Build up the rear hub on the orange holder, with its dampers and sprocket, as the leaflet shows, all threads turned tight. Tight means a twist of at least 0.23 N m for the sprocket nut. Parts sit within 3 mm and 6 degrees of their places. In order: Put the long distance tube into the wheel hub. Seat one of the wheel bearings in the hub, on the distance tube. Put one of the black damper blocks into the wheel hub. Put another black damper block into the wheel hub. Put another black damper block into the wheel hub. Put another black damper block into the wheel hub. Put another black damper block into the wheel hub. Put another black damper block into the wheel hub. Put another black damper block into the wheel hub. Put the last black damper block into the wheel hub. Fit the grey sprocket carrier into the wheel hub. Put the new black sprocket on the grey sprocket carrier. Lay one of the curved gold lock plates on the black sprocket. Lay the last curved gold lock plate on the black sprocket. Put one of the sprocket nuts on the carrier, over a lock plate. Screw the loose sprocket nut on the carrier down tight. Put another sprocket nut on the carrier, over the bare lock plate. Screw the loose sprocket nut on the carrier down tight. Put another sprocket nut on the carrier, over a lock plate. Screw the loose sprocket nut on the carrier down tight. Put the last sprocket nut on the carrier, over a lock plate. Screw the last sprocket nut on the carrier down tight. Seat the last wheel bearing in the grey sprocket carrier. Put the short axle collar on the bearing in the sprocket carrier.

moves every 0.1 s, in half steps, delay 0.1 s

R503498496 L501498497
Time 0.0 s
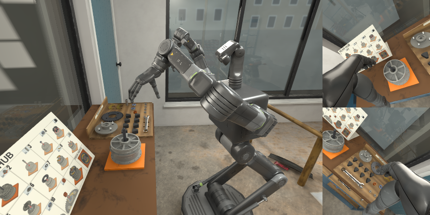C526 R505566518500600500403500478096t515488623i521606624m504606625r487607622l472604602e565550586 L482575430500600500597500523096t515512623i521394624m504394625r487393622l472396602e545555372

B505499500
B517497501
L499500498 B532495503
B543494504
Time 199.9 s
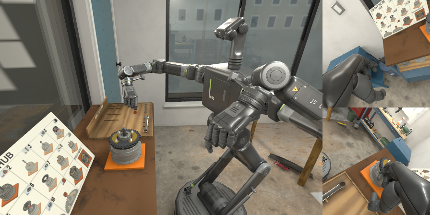C526 R460615485498599490531491405019t517523607i517569608m506543574r490540566l479539559e502570572 L542581352499600501592500538033t515486624i515420625m506457574r490460566l479461560e629571337

R510530623504550498500t500499500i500499500
R510532623505550497500t500499500i500499500
R510530623505550497500t500502500i500497499m500500498r500500498l500500498
R509528621504550498500t500500501i499500500m501500500r500500499l501500500
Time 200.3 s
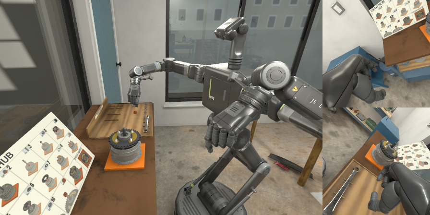C526 R461622509496600493496493400018t517524606i517568608m506544574r490540566l479539560e521572589 L542581352499600501592500538033t515486624i515420625m506457574r490460566l479461560e629571337

R509530621504548498500t500501500m500500501r500500501
R508530623503550496500i500502501m500500501r500500501l500500501
R508530623504550496500
R507530622503550496500e582506526
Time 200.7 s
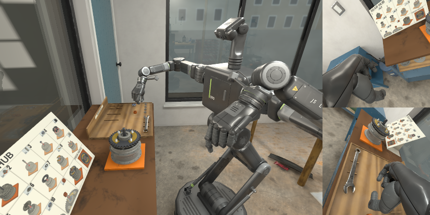C526 R463628534496600496462495407016t517525606i517568608m506543574r490540566l479539560e540573597 L542580352499600501592500538033t515486624i515420625m506457574r490460566l479461560e629571337

R507532622503550496500e577508520
R507532622503550496500
R507530622503546496500
R508532623503544496500
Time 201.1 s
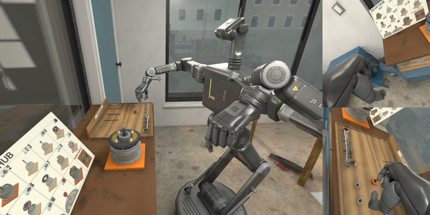C526 R465634559498600499433498426016t517525606i517569608m506543574r490540566l478539560e554574601 L542580352499600501592500538033t515486624i515420625m506457574r490460566l479461560e629571337

R507534615503538496500
R505540603501526497500
R503542577502516499500e507512501
R501540542
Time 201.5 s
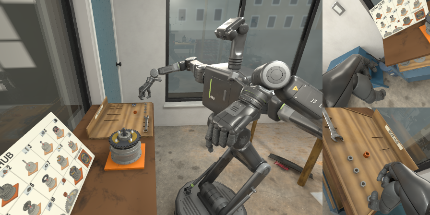C526 R466642582500600499418500443016t517525606i517569608m506543574r490540566l478539560e559574601 L542580352499600500592500538033t515486624i515420625m506457574r490460566l479461560e629571337

R499530512
R499514498
R498502496500500500500
hold
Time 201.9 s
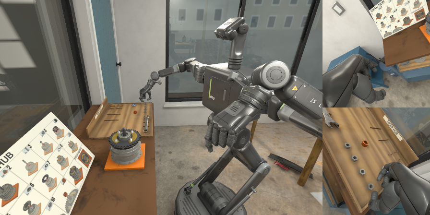C526 R467647585500600500417500445016t517525606i517569608m506543574r490540566l478539560e558575601 L542580352499600500592500538033t515486624i515420625m506457574r490460566l479461560e629571337

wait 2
R499500498
R499502498
R500508496
R499516494
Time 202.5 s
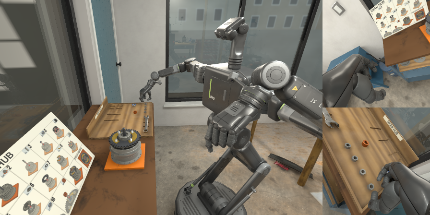C526 R467648585500600500417500445016t517525606i517569608m506543574r490540566l478539560e558575601 L542580352499600500592500538033t515486624i515420625m506457574r490460566l479461560e629571337

R497528495
R496534497
R497528499500502500500
R499516498
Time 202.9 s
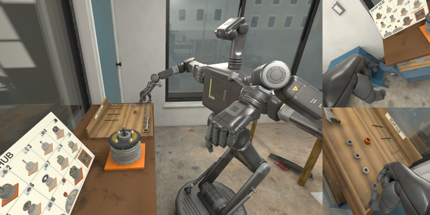C526 R467653585500600500417500445016t517525606i517569608m506543574r490540566l478539560e556576601 L542580352499600500592500538033t515486624i515420625m506457574r490460566l479461560e629571337

hold
hold
hold
hold
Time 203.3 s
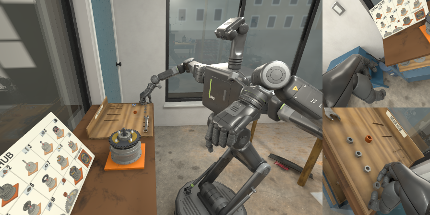C526 R467655585500600500416500446016t517525606i517569608m506543574r490540566l478539560e556576601 L542580352499600500592500538033t515486624i515420625m506457574r490460566l479461560e629571337

hold
hold
R498500496t501500501
R497502495
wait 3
Rt500505499i500495500
hold
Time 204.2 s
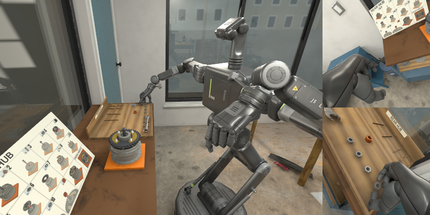C526 R466655584500600500416500446016t518525607i517568608m506543574r490540566l478539560e556576601 L542580352499600500592500538033t515486624i515420625m506457574r490460566l479461560e629571337

Rt500504500i500495500
Rt500502500i501495500
hold
Rt500502500i500496500
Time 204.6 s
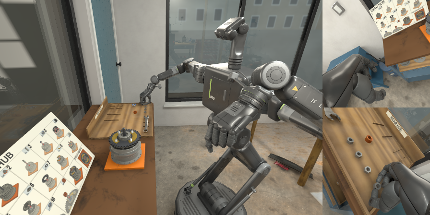C526 R466655584500600500416500445008t518530606i518562607m506543574r490540566l478539560e556576601 L542580352499600501592500538033t515486624i515420625m506457574r490460566l479461560e629571337

Rt500503500i500500501
Rt500500499i500499499
Rt500502498i500497498m500500498r500500498l501500498
Rt501504497i501494497m500500497r500500497
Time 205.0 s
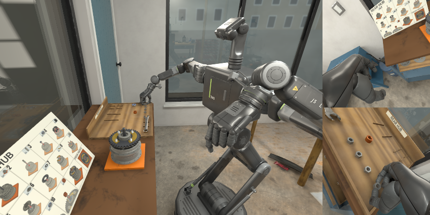C526 R466655584500600500416500445006t517531606i518560607m506543574r490540566l479539559e556576601 L542580352499600500592500538033t515486624i515420625m506457574r490460566l479461560e629571337

Rt501504498i501495498m500500497r500500497l501500497
Rt500505498i501494498m500500497r500500497
R499492498m500500497r500500497l501500497
R499478498m500500497r500500497
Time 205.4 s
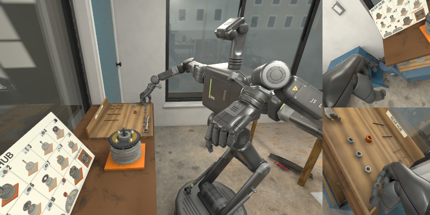C526 R466655584500600500416500446005t518532606i518560607m506543569r490540562l479539556e556576601 L542580352499600500592500538033t515486624i515420625m506457574r490460566l479461560e629571337

R498454487t500504498i501493497m500500497r500500497l500500498
R496430470m500500497r500500497l500500498
R495426442501506497500
R492440408501514497500m500500497r500501498l500501498e503480501
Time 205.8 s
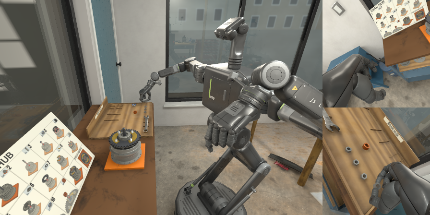C526 R466643579500600500415500447005t518532606i518560608m506544566r491540558l479539553e558573601 L542580352499600500592500538033t515486624i515420625m506457574r490460566l479461560e629571337

R490456382500522500500e486484498
R487466372500528500500e472488498
R488468369500530500500m500501499r499501499l500501499e454494494
R487468372498532501500e436504489
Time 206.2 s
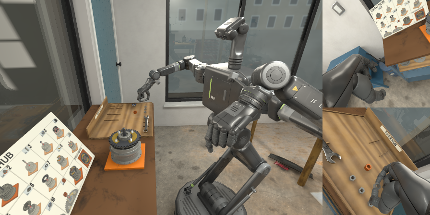C526 R464635555500600501408500462005t518532606i518560608m506544563r490541557l479541552e553570600 L542580352499600500592500538033t515486624i515420625m506457574r490460566l479461560e629571337

R490472373497534499500e423512485
R487464372498534501500r500502499l500501500
R489470371500534500500
R488470374500534500500
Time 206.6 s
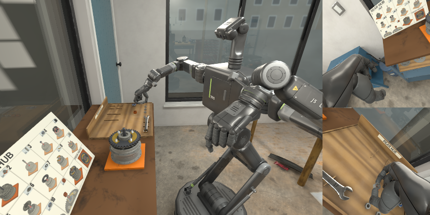C526 R463629529500600500401500483005t518532606i518560608m506544563r490543556l478542551e535572596 L542580352499600500592500538033t515486624i515420625m506457574r490460566l479461560e630571337

R487470372500534500500
R488470374500532500500
R490468373500532500500
R489470376499534498500e378492382
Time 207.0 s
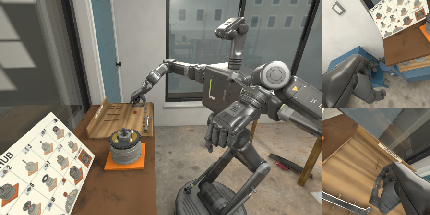C526 R461624504500600500400500506005t518532606i518560608m506544563r490543556l478542551e508573579 L542581352500600500592500538033t515486624i515420625m506457574r490460566l479461560e629571337

R491468375499534498500
R491470375500532500500
R491468375500532500500
R491470375500532500500e441472346
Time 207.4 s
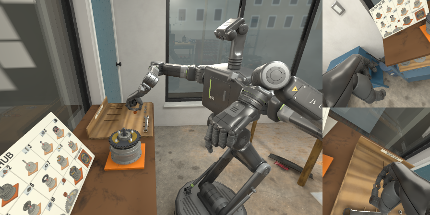C526 R459617479500600499404500529005t518532606i518560608m506544563r490543556l478542551e489571551 L542581352500600501592500538033t515486624i515420625m506457574r490460566l479461560e629571337

R493470374502532499500e459444346
R495470375500530500500e480418344 Le503500501
R506476378500528500500e500412352
R520478380498522501500e516420353
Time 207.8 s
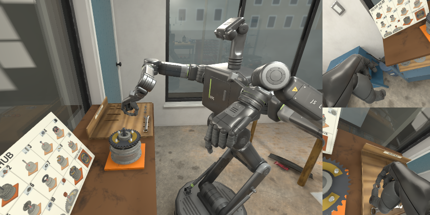C526 R458612453501600500413501549005t518532606i518560608m506544563r490543556l478542551e484557519 L542581352500600501592500538033t515486624i515420625m506457574r490460566l479461560e629571337

R529502398500514500500e523448377
R529534429500508500500e517488409
R520552463e506518445
R509548487498500501500e499526476
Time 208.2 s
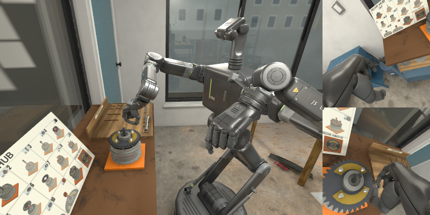C526 R464617437501600500417500556005t518532606i518560608m506544563r490543556l478542551e487552500 L542581351499600501592500538033t515486624i515420625m506457574r490460566l479461560e629571337

R502534499e498516492
Re499508494
hold
R504500503
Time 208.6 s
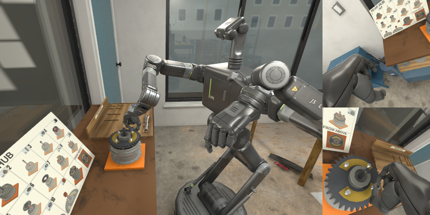C526 R464622436500600500417500555005t518532606i518560608m506544563r490543556l478542551e487555499 L542581352500600501592500538033t515486624i515420625m506457574r490460566l479461560e629571337

Rt499504498
hold
R500500504500502500500
R500502504
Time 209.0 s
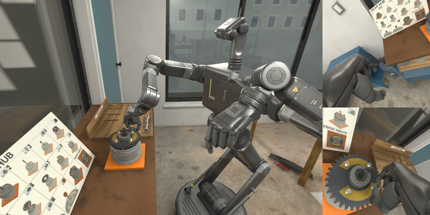C526 R464622436500600500417500555005t517532606i518560608m506544563r490543556l478542551e487555499 L542581352500600501592500538033t515486624i515420625m506457574r490460566l479461560e629571337

R499506503
R499508503
R501508502
R501506502
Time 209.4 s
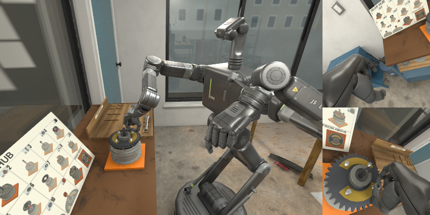C526 R463623436500600500417500556005t517532606i518560608m506544563r490543556l478542551e487556499 L542581352500600501592500538033t515486624i515420625m506457574r490460566l479461560e629571337

R501506502
R501496502
hold
hold
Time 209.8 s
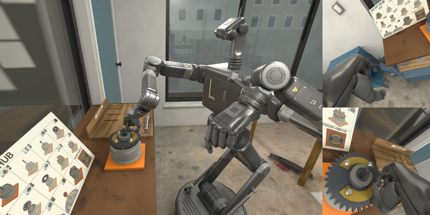C526 R463623436500600500417500556005t517532606i518560608m506544563r490543556l478542551e487556499 L542581352500600501592500538033t515486624i515420625m506457574r490460566l479461560e629571337

R502498504
hold
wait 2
R502496504
hold
